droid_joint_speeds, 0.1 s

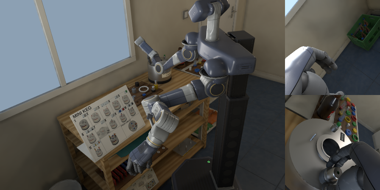R joints 48 59 11 54 -49 -111 81, 305 -685 192, 0 0 -100, -89 -47 -1, 28, tips 16 24 124, 24 67 126, 6 68 125, -10 42 56, -22 41 51. L joints 3 73 69 97 -38 -99 -65, 445 501 258, 0 0 -100, -95 -33 0, 45, tips 15 -17 124, 24 -76 126, 7 -77 125, -10 -40 66, -21 -39 60. Torso joints 603. Base. Camera 406 1125 979, 1 -85 -52, -100 4 -8

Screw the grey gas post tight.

[0.02, 0.25, 0.08, -0.49, -0.05, -0.12, 0.50, 0.86, 0.000, 0.000, 0.000, 0.000, 0.000, 0.000, 0.000, 0.000, 0.000, 0.000, 0.000, 0.000, 0.000, 0.000, 0.000, 0.01, 0.00, 0.00, -0.01, 0.00, 0.00, 0.00, 0.54, 0.000, 0.000, 0.000, 0.000, 0.000, 0.000, 0.000, 0.000, 0.000, 0.000, 0.000, 0.000, 0.000, 0.000, 0.000, 0.000, 0.000, 0.000, 0.00]
